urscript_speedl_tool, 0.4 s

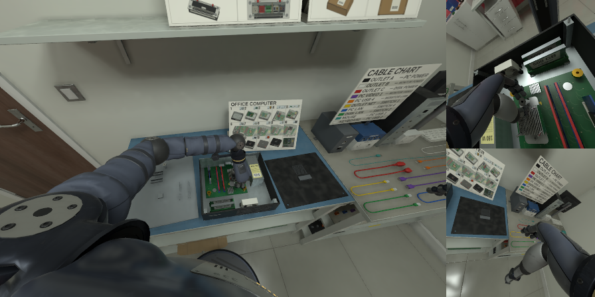R 513 353 107, 0 100 0, 37 0 93, 96, tips 15 -12 123, 21 106 124, 4 106 125, -13 107 122, -28 104 102. L 63 663 356, -10 97 20, -39 -23 89, 20, tips 16 -29 124, 24 -64 125, 6 -64 125, -10 -41 57, -22 -41 52. Base. Camera 727, 0 76 65, 100 0 0

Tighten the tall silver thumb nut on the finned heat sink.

speedl(in_tool([0.000, 0.000, 0.000, 0.00, 0.00, 0.00]), a=5) # right
rq_move(0) # right
set_thumb([0.000, 0.000, 0.000]) # right
set_index([0.000, 0.000, 0.000]) # right
set_middle([0.000, 0.000, 0.000]) # right
set_ring([0.000, 0.000, 0.000]) # right
set_little([0.000, 0.000, 0.000]) # right
speedl(in_tool([-0.002, 0.001, -0.001, 0.00, 0.47, -2.10]), a=5) # left
rq_move(194) # left
set_thumb([-0.003, 0.003, 0.001]) # left
set_index([0.000, -0.003, 0.000]) # left
set_middle([0.000, -0.006, 0.000]) # left
set_ring([0.000, 0.003, 0.015]) # left
set_little([0.001, 0.004, 0.011]) # left
set_base([0.000, 0.000, 0.000])
